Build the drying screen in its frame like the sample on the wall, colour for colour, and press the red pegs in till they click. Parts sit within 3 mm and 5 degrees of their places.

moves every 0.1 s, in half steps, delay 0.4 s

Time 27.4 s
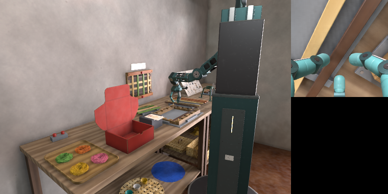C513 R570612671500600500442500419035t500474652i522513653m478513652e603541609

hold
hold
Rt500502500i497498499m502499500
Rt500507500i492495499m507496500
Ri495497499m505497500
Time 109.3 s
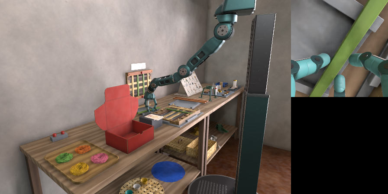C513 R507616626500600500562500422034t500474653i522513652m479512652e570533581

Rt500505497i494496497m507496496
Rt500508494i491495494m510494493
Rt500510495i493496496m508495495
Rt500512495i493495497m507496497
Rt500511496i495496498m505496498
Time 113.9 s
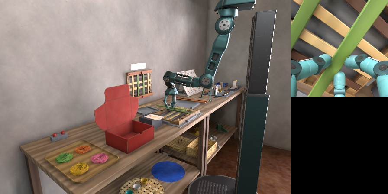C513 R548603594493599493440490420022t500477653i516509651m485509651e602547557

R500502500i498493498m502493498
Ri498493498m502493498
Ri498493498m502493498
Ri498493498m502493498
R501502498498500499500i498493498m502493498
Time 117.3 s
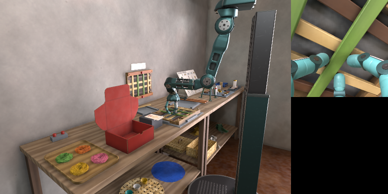C513 R549613593492599492437489423030t500473652i519511651m481511652e602547557

R499476502
R491446508501494498500
R480418522501486498500t500499500i502501500m498501500
R455404546503470497500
R435400571505456497500
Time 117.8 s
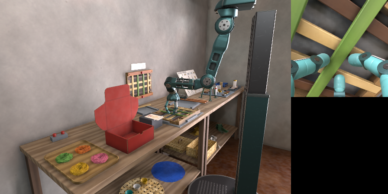C513 R549612593492599492437489423033t500474652i521512652m479512652e603547557

R418398588508446496500
R412398596509442495500
R410396597510440498500
R412394596511438499500
R413396594510438500500
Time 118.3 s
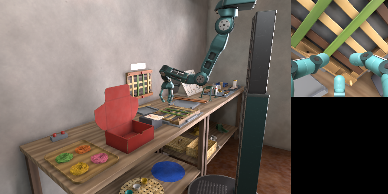C513 R538589605496600494458493409036t500473652i523513652m477513652e593544562

R412400596510438500500
R412418596510438503500
R413440594509440505500
R422468586508446506500
R432488574508454506500
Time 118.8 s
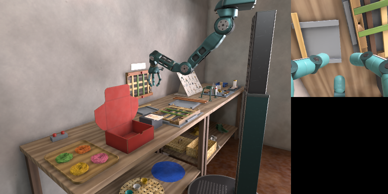C513 R514561631500600502513502401036t500473652i523513652m477513652e571528578

R455500546506468505500
R477502522502484504500
R492506506500494503500
hold
hold
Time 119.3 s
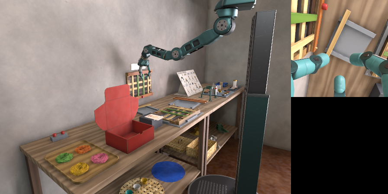C513 R494549654495600508558509419036t500473652i523513652m477513652e559504594

R498500499
hold
R498506499
R501516498e501516498
R501526498e501530498
R500534500e500540500
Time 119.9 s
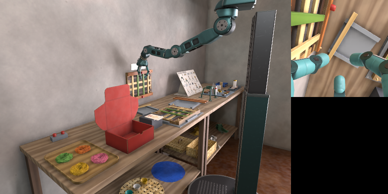C513 R492549655494599508562510422036t500473652i523513652m477513652e558499597

R499542502e500544500
R500552500e500548500
R500558500e501548498
R500554500e501546498
R500546500e500544500
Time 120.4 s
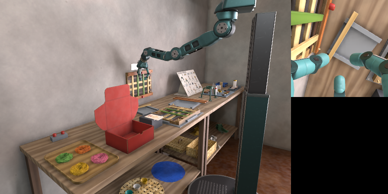C513 R492556655493599508562511422036t500473652i523513652m477513652e558507597

R500542500e500544500
R500544500e500546500
R500544500e500546500
R500544500e500546500
R500546500e500546500
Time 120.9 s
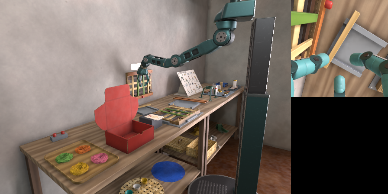C513 R492570655494599508562510422036t500473652i523513652m477513652e559519597

R500546500e500546500
R500544500e500546500
R500546500e500546500
R500546500e500546500
R500546500e500546500
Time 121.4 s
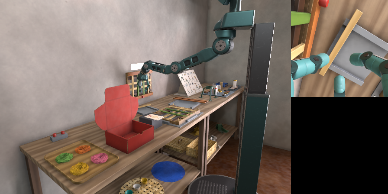C513 R492581655494599508562510422036t500473652i523513652m477513652e559529597

R500544500e500546500
R500546500e500546500
R500544500e501546498
R500540500e500546500
R500532500e500544500
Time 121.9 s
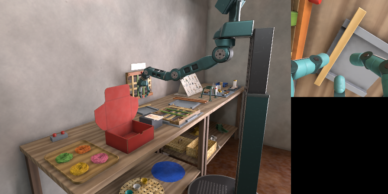C513 R492595655494599508562510422036t500473652i523513652m477513652e559544597

R500520500e500528500
R500508500
hold
R501502498
hold
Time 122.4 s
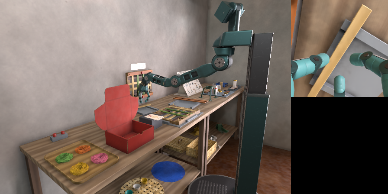C513 R492605655494599508562510422036t500473652i523513652m477513652e559555597

hold
R498512499
R498522499500498500500
R500530500
R500536500
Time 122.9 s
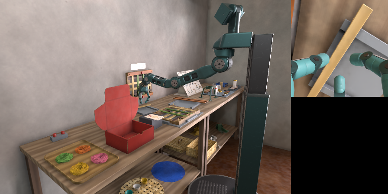C513 R492606655494599508562510422036t500473652i523513652m477513652e559555597

R500534500
R500528500
R500520500
R500512500
R500506500
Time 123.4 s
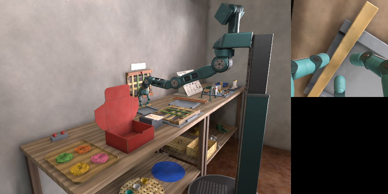C513 R492613655494599508562510422036t500473652i523513652m477513652e559555597

hold
hold
Rt500502500i498499500m502499500
Rt500508500i493496500m507496500
Rt500511500i490494500m510494500
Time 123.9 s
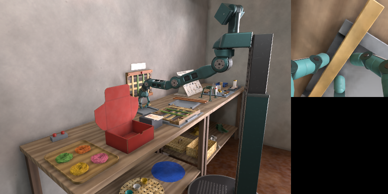C513 R492616655493599508562510422036t500473652i523513652m477513652e558555597

Rt500501500i498499499m502499499
Rt500503498i496497497m504498497
Rt500507495i492495494m508496494
Rt500509496
Rt500509496i491495496m509495496
R500498500
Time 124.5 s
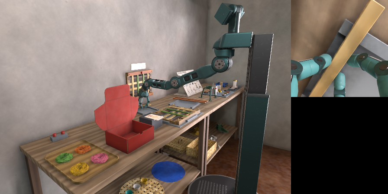C513 R492616655493599508562510422027t500476653i518511652m482510652e558555597

R500492500
R500486500
R500480500
R500474500
R500476500
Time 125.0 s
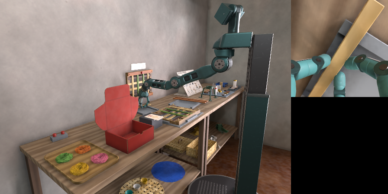C513 R492616655494599508562510422020t500476652i514508650m486508650e558555597

R501482498
hold
R500498500
hold
hold
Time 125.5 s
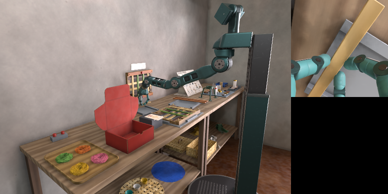C513 R492610655493599508562511422020t500476652i514508650m487508650e559556597

R500498500
R500488500e501494498
R500472500e501478498
R500460500e501464498
R501454498e500460500
R501460498e501462498
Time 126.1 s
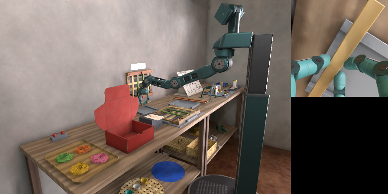C513 R492610655494599508562510422020t500476652i514508650m487508650e559555597

R500476500e501468498
Re500482500
hold
hold
hold
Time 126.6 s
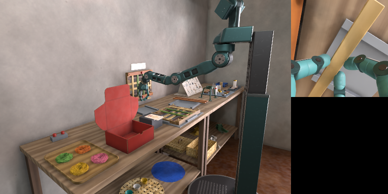C513 R492600655493599508562511422020t500476652i513508650m487508650e559547597

hold
R507492498500502500500
R519486495500508500500
R547486489500518500500
R577486485500528500500
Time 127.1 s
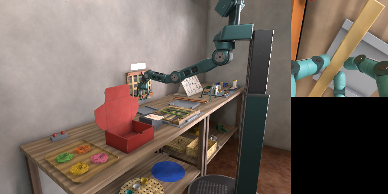C513 R492599655494599508562510422020t500476652i513508650m487508650e559545597

R603492481500536500500
R619496478500542500500
R625500476498546499500
R625502476498546499500
R625502476498546499500
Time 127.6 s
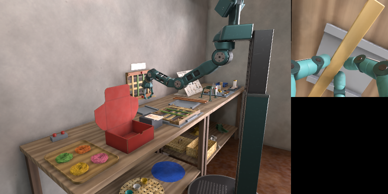C513 R504596653494599510549511414020t500476652i513508650m487508650e564556593

R625502476498546499500
R626500479500546497500
R626500479498546496500
R624500477497546497500
R624502477498546499500
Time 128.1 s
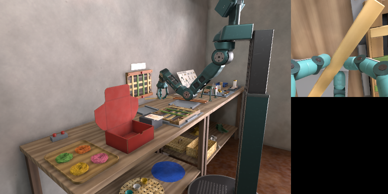C513 R537596647497599511510511401020t500476652i513508650m487508650e580575586

R626500479501546498500
R627500480501546498500
R625498483501544498500
R625498486503544497500
R628498488503544497500
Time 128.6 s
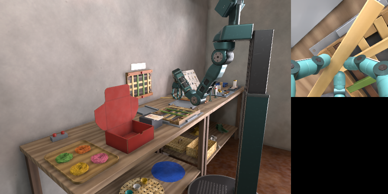C513 R570596641502599511469511405020t500476652i513508650m487508650e594584581

R629496487503544497500
R631496485503544497500
R633498482503544497500
R633500479501546496500
R631500478500546497500
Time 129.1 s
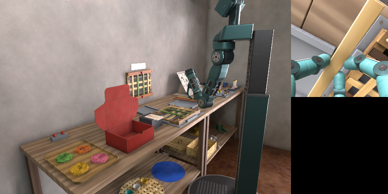C513 R604596637506599512434513426020t500476652i513508650m487508650e607589577

R628500476498546499500
R630500474498546499500
R628502473498546499500
R626504471497548500500
R625504470497548500500
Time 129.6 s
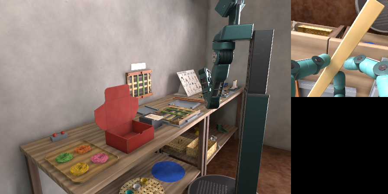C513 R642595630511599509408514463020t500476652i513508650m487508650e620591576

R624502472497548500500
R624502472499548502500
R620502474499546502500
R607502476499542502500
R590500481498534499500
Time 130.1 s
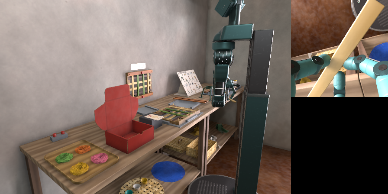C513 R675596623511599502401511505020t500476652i513508650m487508650e633588580

R561500488498522499500
R532500495498512499500
R513500497
hold
R500498500501500498500
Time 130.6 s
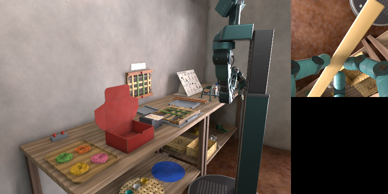C513 R699597617509600497407510536020t500476652i513508650m487508650e646583584

hold
hold
B500500504
B500500511
B500500520
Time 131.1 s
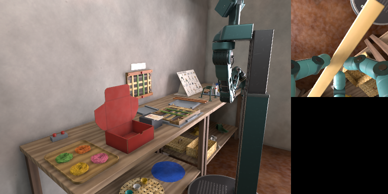C513 R702596617510599497409510539020t500476652i513508650m487508650e648582585

B500500528
B500500536
B500500543
R499500502 B500500550
B500500556
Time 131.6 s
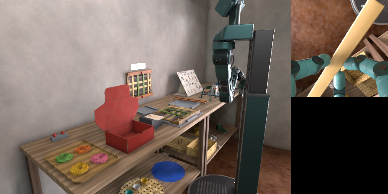C513 R699596619510599497407510535020t500476652i513508650m487508650e647582585

B500500562
B500500566
B500500571
R498500499 B500500576
B500500579
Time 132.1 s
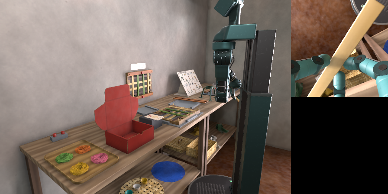C513 R682597630510599499402510516020t500476652i513508650m487508650e637582586

B500500581
B500500583
B500500584
B500500585
B500500584
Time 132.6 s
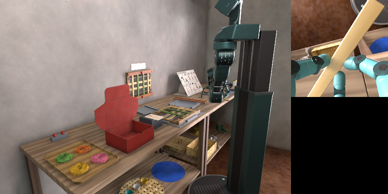C513 R658597638510599502401510491020t500476652i513508650m487508650e627582584

B500500582
B500500580
B500500577
B500500573
B500500569
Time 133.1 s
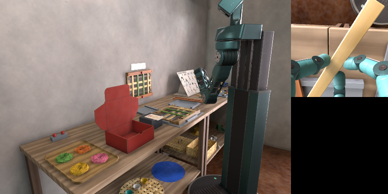C513 R627597639509599505409510460020t500476652i513508650m487508650e614582579

B500500564
B500500558
B500500551
B500500544
R502498501 B500500537
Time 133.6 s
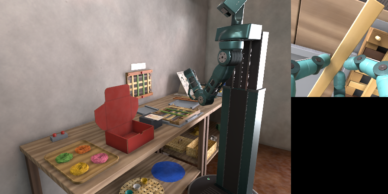C513 R598597631507599507425510435020t500476652i513508650m487508650e604582569

B500500530
B500500522
B500500514
R502500501
B506500501
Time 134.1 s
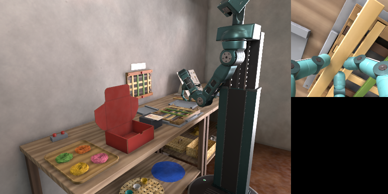C513 R586596624506599508435510425020t500476652i513508650m487508650e600582564

B517500500
B531500500
B543500500
B552500500
B559500500
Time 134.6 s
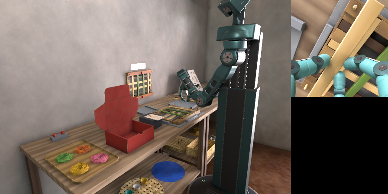C513 R582597621505600508438510422020t500476652i513508650m487508650e597582560

B563500500
B563500501
B560500501
B555500501
B548500500
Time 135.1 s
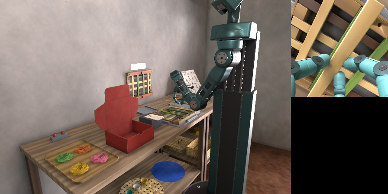C513 R563596599506599509438510422020t500476652i513508650m487508650e579582538

B537500500
B525500500
B511500500
hold
hold
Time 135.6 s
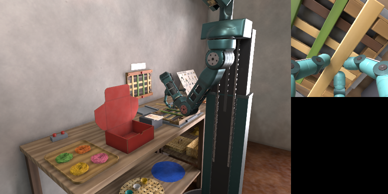C513 R544596577506599509438511422020t500476652i513508650m487508650e561582517

R502500504 B501500500
R497502503
R496514502500502500500
R499530502
R503546503500502500500
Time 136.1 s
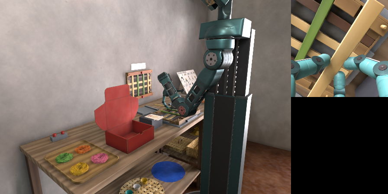C513 R543597575506599509438510422020t500476652i513508650m487508650e560582515

R503552503500502500500
R500542500
R498524499
R498510499
hold
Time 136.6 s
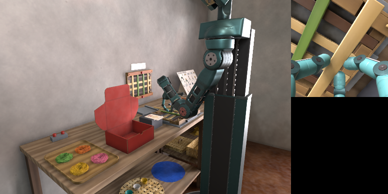C513 R543604576506599508437510423020t500476652i513508650m487508650e561583513

hold
hold
hold
R503500500
R506502499
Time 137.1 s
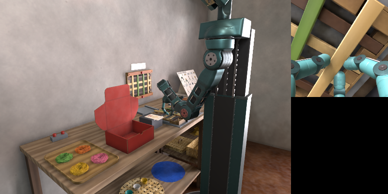C513 R543609576506599508437510423020t500476652i513508650m487508650e562585511

R506506499498500499500
R504508498497500497500
R501510498
R500512500500500497500
R500510500
R499504502
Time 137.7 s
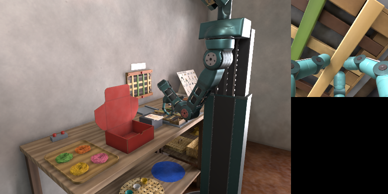C513 R544610575506600508437510423020t500476652i513508650m487508650e563585510

R496502502
R495502503
R497504503500500503500
R500506500503500505500
R501506498
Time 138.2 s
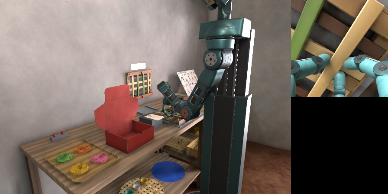C513 R543612576508599507437510423020t500476652i513508650m487508650e563585510

R501502498503500503500
R500500500
hold
hold
Rm505497498
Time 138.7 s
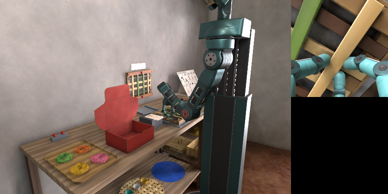C513 R543613576506599508436510423020t500476652i513508649m487508650e564586509

Rt500508497i498499499m503498499
Rt500503499i503502501m497502501
Rt500499500i508504503m492504502
Ri508505503m491505503
Rt500499500i508505502m492505502
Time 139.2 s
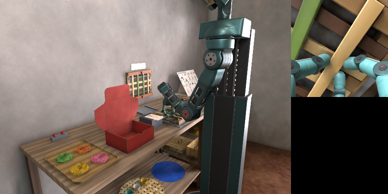C513 R543613576505599509436510424020t500476652i513508649m487508650e564586509

Ri504502501m496502501
Ri501501500
Rm501500500
hold
R500498500
